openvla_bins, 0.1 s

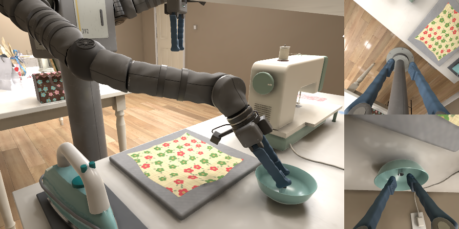R 266 150 562, 57 82 6, 35 -31 88, 28. L 21 -258 878, 1 94 33, -34 32 -89, 38. Camera 386, -1 -94 -34

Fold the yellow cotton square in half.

114 119 129 126 114 132 63 132 140 122 128 119 125 78
